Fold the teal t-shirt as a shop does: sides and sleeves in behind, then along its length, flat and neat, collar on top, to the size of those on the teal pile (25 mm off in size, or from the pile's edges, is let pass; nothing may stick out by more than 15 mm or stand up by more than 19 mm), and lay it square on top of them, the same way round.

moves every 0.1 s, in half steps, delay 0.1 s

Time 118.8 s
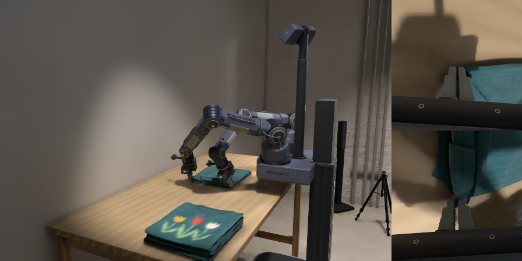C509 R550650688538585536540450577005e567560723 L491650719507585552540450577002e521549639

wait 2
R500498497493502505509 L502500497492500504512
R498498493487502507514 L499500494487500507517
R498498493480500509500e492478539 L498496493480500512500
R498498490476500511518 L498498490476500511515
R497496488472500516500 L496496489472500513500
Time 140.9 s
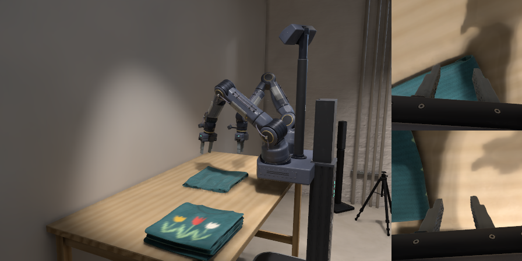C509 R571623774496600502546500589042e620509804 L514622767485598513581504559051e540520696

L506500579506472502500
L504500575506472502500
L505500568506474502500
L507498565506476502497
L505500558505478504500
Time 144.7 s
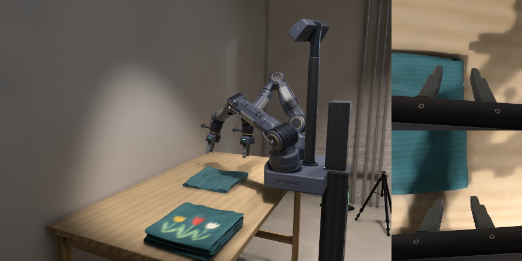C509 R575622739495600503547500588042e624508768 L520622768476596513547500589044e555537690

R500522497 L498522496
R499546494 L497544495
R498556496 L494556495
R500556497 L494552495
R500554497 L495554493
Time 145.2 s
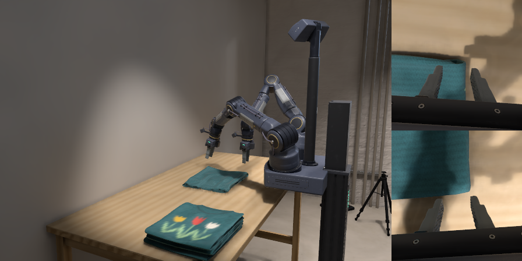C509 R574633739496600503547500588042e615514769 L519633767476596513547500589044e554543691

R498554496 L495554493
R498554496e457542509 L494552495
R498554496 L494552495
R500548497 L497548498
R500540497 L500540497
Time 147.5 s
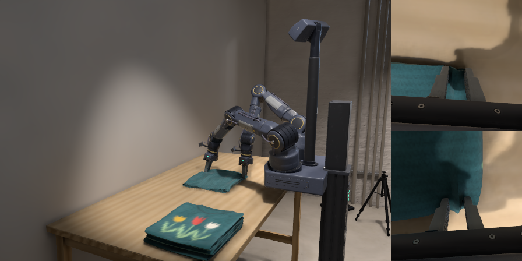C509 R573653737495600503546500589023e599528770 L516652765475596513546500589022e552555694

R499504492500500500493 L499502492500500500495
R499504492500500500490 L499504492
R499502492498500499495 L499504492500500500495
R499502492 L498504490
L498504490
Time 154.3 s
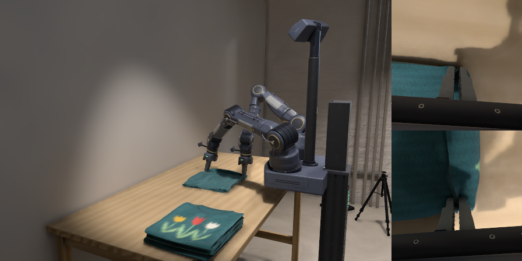C509 R572651735496600503546500589006e599527769 L515651764476596512546500589007e551553693

R502466497 L502464497
R502460497 L502458497
R501450498 L501448498
R501444498 L501444498
R501440498 L501440498
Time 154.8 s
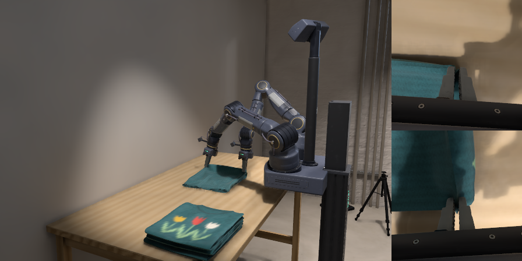C509 R572642735496600503546500589006e605520768 L515642763476596512546500589007e552547691

R500436500 L501434498
R503432502501500498500e550468499 L503432502503500500500
R505430504504500498500e549468496 L505430507506500499500
R505428507508500496500 L507426508508500496500e493470477
R505426509512500494500 L508422509511500493500
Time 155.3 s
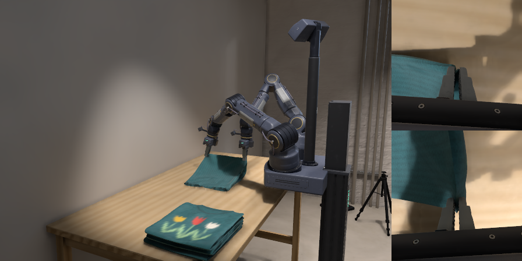C509 R573625736496600504546498589006e618510767 L516625765476596514546498589007e553537688

R507424511515500491500 L507422511515500491500
R508424512517500491500 L509424515517500491500
R510424513519500489500 L509426515519500489500
R510424513522500489500 L510422516522500489500
R509426515522500489500 L510424516522500489500
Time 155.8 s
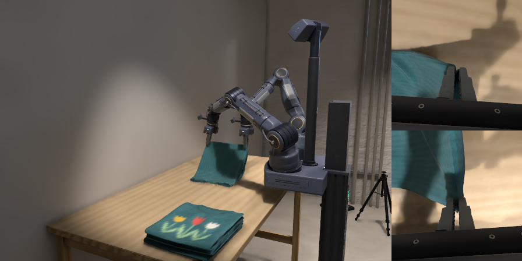C509 R575605740503598517545483588006e628502760 L518605768483595527546483587007e551529680

R509430515522500489500 L510428516522500489500
R510430516522500489500 L510430516522500489500
R510432513520500491500 L512432514520500491500
R508436512519502489500 L510434513517500491500
R508438512517502491490e498498496 L508436512517500491500
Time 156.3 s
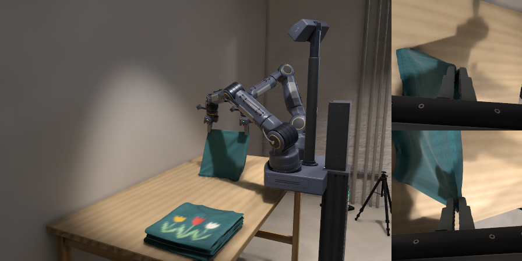C509 R577586744512593535543463582006e633497754 L521587773492589545543463582007e549522673

R507444511515500491500 L507442511517500491500
R508448509515500491500 L508448509513500493500
R507448508513500493500 L507448508512500494500
R505452507512500494500 L505450507512500494500
R506456505509500495500 L505454504509500495500
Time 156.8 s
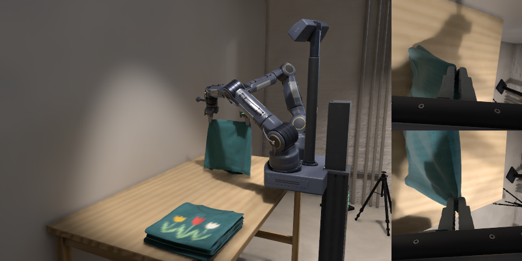C509 R578570748519585548540448576005e634496752 L522570777499582557540448576006e549519668

R505456504508500496500 L505456504508500496500
R503458502507500498500 L505456504507500498500
R504460501505500497500 L503460502504500498500
R503466500504500498500 L503464500504500498500
R503470500504500498500 L503470500
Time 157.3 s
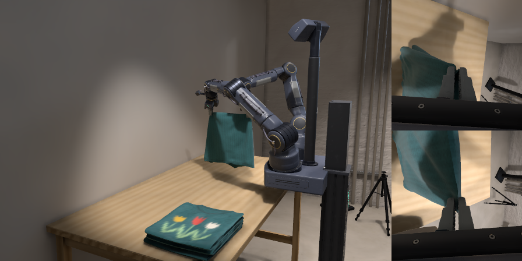C509 R579560749522582553538443573005e635495750 L523560778501579561538443573006e549518668

R503472500 L503472500503500500500
R503474500 L504474498
R501480498 L504478498
R501484498 L501482498
R501490498 L501492498
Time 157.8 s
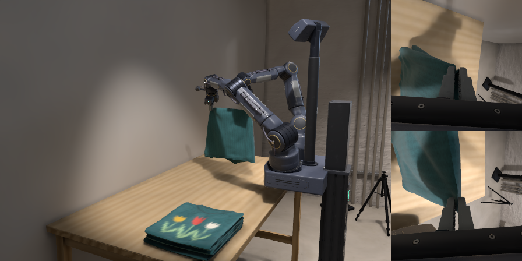C509 R579554749523581554537442572005e637494750 L523553778501578563538441572006e551517669

hold
hold
hold
hold
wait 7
B495496500
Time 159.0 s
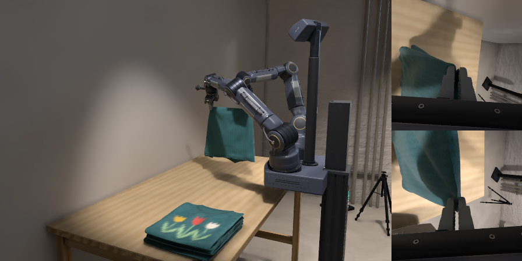C509 R579553749523581554537442572005e637494749 L523553779501578563538441572006e551518669

B487489500
L507496498 B476481501
B467474501
B459467500
B454463500
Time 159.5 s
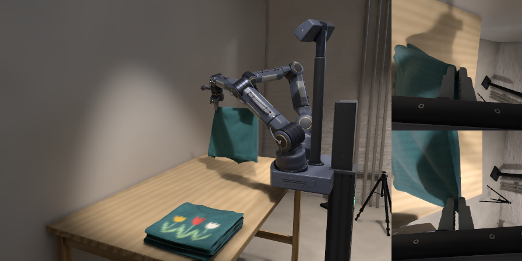C509 R590553751523581554537441572005e648494751 L534553780501578563537441572006e563517671

B450459501
B451460501
B451460501
B456465501
B460468501
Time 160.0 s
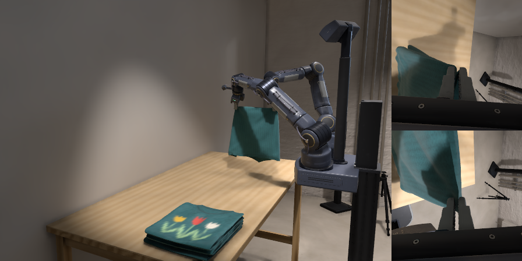C509 R623553758522581554537442572005e680494758 L567552787501578563537442572006e594517677

B470475500
R497498495 B479482500
B489491500
hold
hold
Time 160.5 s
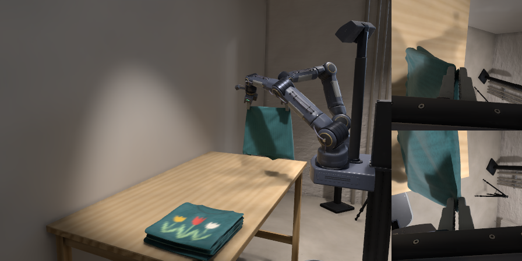C509 R641553762522581554537442572005e698494762 L585553791501578563537442572006e613518681

hold
hold
hold
hold
hold
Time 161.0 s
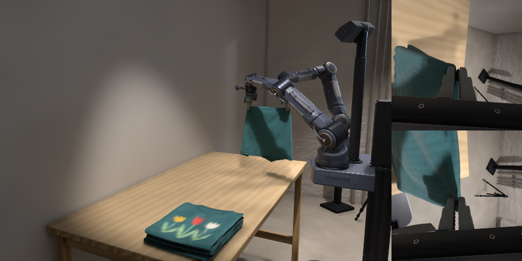C509 R641553761522581554537442572005e698494762 L585553790501578563537441572006e613517681

hold
hold
hold
L502498497e493508499
Le484514497
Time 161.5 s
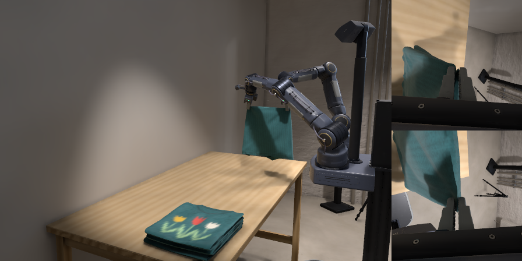C509 R641553761522581554537442572005e698494762 L585553790501578563537441572006e612518681

Le478520498
Le478520498
Le478522498
Le479522501
R498498490499500502500 L496498492499500502500
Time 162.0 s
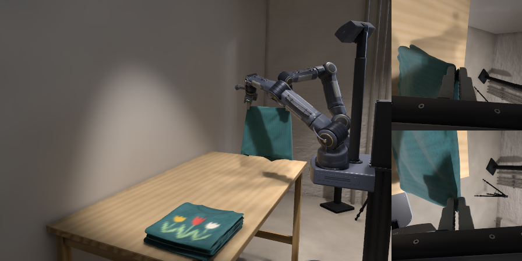C509 R641553761522581554537442572005e698494762 L585553790501578563537441572006e607523680

R491498483498500503500 L491498485496502502500
R485498470495502503500 L486498473493502502500
R482500462491502505500 L483498463492500504500
R476500453488500506500 L478498451489500507500
R475498444487500507500 L475498444487500507500
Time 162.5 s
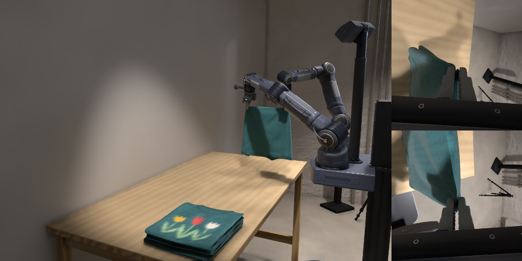C509 R638553756521584550539446574005e695495762 L582553786500581559539445574006e606522678

R472498436487500507500 L470498438487500507500e490492474
R468498431485500509500 L467496430484500507500e489492468
R463498427484500507500 L465498426484500507500
R463498424483500509500 L464498423483500509500
R461498420483500509500 L461498420483500509500
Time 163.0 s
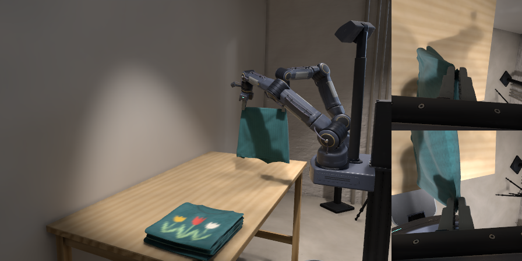C509 R629553740515591539542459581005e686496759 L573552769494587548542459581006e604519669

R461498418485500509500 L463498419484500507500
R459500416485498509500e446516477 L461498415485500509500
R459500413485498509500e448518476 L459498413485500509500
R459498416485500509500e450516470 L459498416485500506500
R459498416487500507500 L458498415485500506500
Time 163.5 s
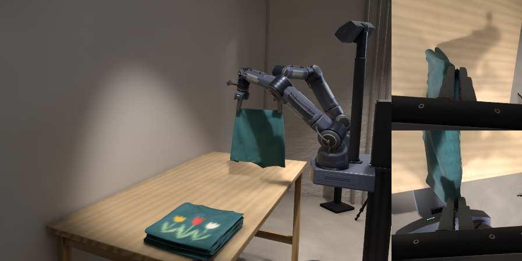C509 R618553718507596526544474586005e673499753 L562553747487593535545474585006e604514658

R461500420487500507500 L461498418488500506500
R463500419487500507500 L463498419489500507500
R464500423489500507500 L466500424489500507500e496498463
R465500428491500505500 L465500428489500504500
R467502435491500505500 L467500435492500504500
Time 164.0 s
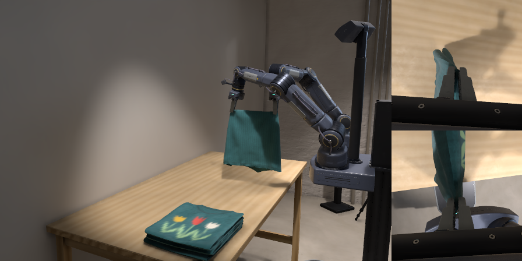C509 R607553696502599515546486588005e661503742 L551553726481595525546486588006e604512647

R471502441492500504500 L471500441492500504500
R477502448493500505500 L478502447492500504500
R479502455495500503500 L481502454
R485502465e479518475 L485502465496498502500
R488502473498500503500 L488502473e493506487
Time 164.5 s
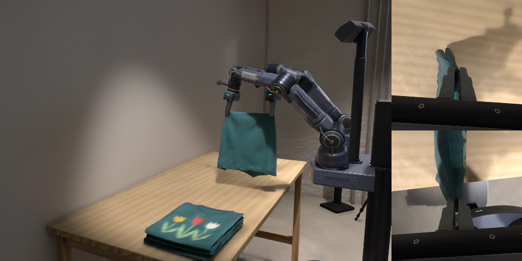C509 R599553681499600509546493588005e654508731 L543554711479596519547493588006e604511640

R496508486496500502500 L496506486496500502500e492508491
R503516502496500502500 L504516501496500502500e494508498
R510526513495500503500 L510526513495500503500
R512532517495500503500 L512534517495500503500
R513536518495500503500 L512538520495500503500
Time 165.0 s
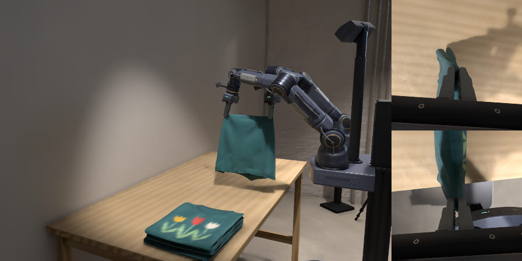C509 R597558679497600505546497588005e653509734 L541558708477596515546497589006e603512638

R514542521496500502500 L514542521
R517546527 L516546525499500502500
R519550531497500500500 L517548529499500502500
R520552536 L521550537
R523550542 L523550542
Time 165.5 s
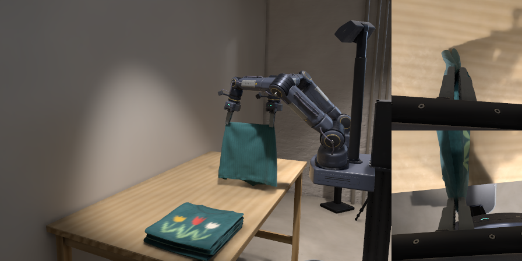C509 R601571686495600502546500589005e656508744 L544571715476596513546500589006e601514642

R525554546e512502546 L528554545
R528556548e512504546 L528556548
R530558552e516502544 L530556552
R530556555e519500541 L530558552
R530560555e517502539 L533560555
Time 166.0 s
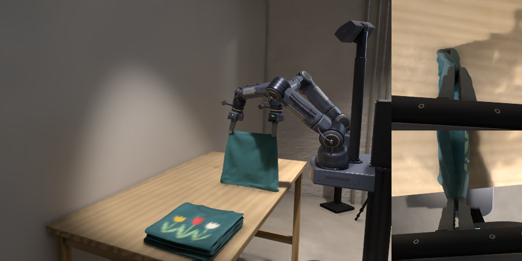C509 R607584697495600502546500589005e659508753 L550584726476596513546500589006e599517648

R530560555e517504537 L530560555
R530562555e515506535 L530562555
R532564556e514508534 L532562556
R532562556e512508533 L532560556
R532560556e512510530 L530562555
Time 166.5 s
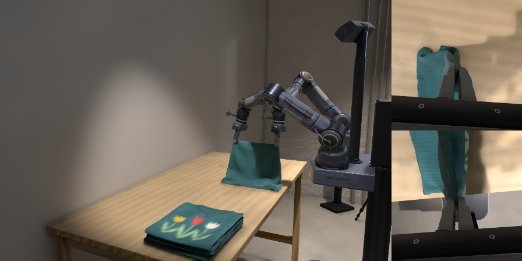C509 R615603713496600502546500589005e665509764 L559603742476596513546500589006e596526664

R532562556e511512532 L532562556
R530560555e507514529 L530560555
R530560555e506514528 L532560556
R530558555502500501500e504516527 L530558555
R530556552 L530554552
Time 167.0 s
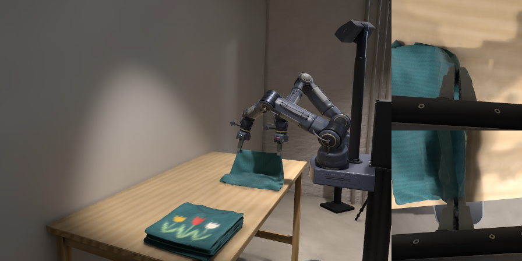C509 R623620728496600502546500589005e667512772 L567620758476596513546500589006e597537680

R528554551 L528552551
R527550550 L528552548e512552548
R527548547 L527550547
R525546543 L525546543
R523544542 L523542542
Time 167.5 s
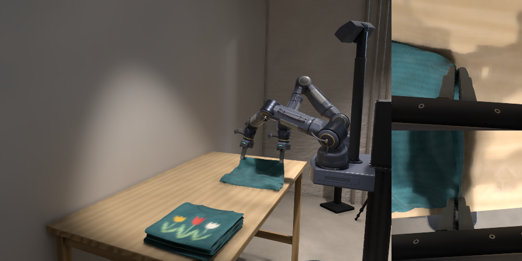C509 R629633741495600502546500589005e668515777 L573633770476596512546500589006e601547691

R521540537 L521540537
R521540535 L521538535
R519534531 L517532529
R516530528 L516530525
R512524523 L514524521
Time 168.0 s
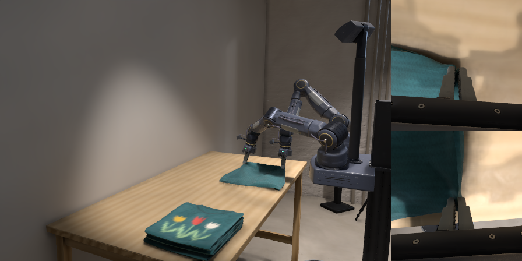C509 R635645752495600502546500589005e667521782 L579645781476596512546500589006e608560702

R511520519 L511520519
R508512512 L508512512
hold
hold
hold
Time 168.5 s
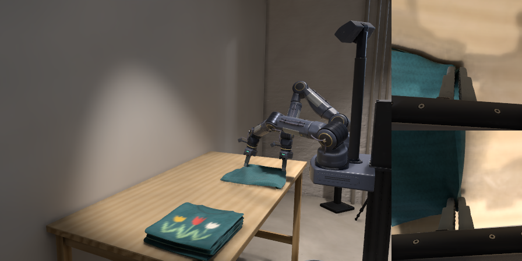C509 R637649755495600502546500589005e667523784 L581649785476596513546500589006e611564705

hold
hold
R502502501500500500515e502508510 L502500501500500500514
R505502504500500500531 L503502505500500500530
R507500508 L508500509
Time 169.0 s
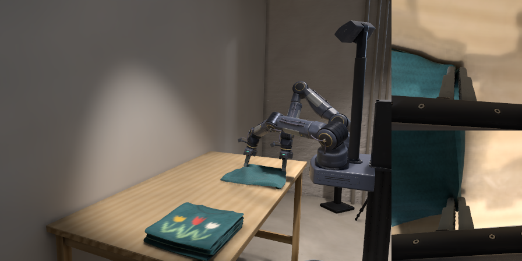C509 R637649756495600502546500589005e667523784 L581649785476596512546500589006e611564705

R507494508500500500537 L508492509500500500536
R507482508 L508482506
R505468504 L503468502
R501446496 L501444496
R496432489 L497430488
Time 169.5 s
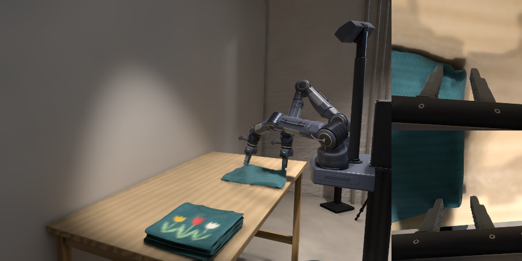C509 R638642758495600502546500589042e674518784 L582643787476596512546500589042e613562707

R490450474 L487446474
R485478458500500497500 L480476461e466474465
R481492444498500496500 L473490450
R477492436498500496500 L471490441
R475490429498500496500 L468486434
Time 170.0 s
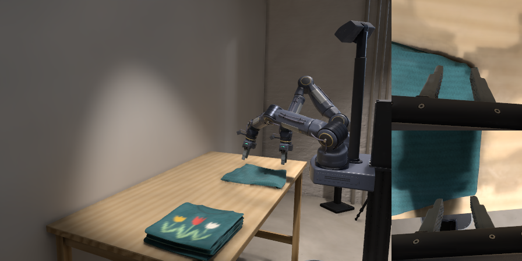C509 R635635748497600502546500589042e673515781 L578635779476596512546500589042e606554699

R474488423498500496500e455514477 L464486430
R473488419497500495500 L462486426
R471488415497500495500 L460484422
R469488411497500495500 L458482421500500497500
R469488411498500496500 L458484418e470478432
